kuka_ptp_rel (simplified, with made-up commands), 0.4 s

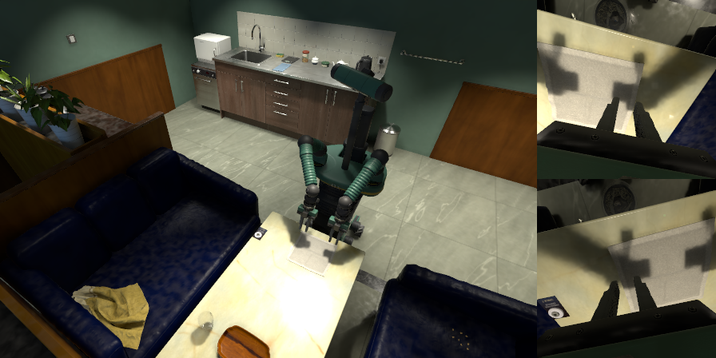R joints 6 47 38 86 -45 47 47, 603 -37 800, 26 1 -97, -2 100 0, 28. L joints 10 38 22 95 -26 36 26, 599 152 800, 27 0 -96, -2 100 0, 28. Torso joints 500. Base. Camera 1658 348 2131, -65 -39 -65, -52 85 0

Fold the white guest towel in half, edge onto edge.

R: PTP_REL {A1 -0.11, A2 -0.48, A3 0.77, A4 -4.98, A5 1.76, A6 4.27, A7 -2.37}
L: PTP_REL {A1 1.48, A2 0.13, A3 1.87, A4 -5.67, A5 1.25, A6 4.91, A7 -3.74}
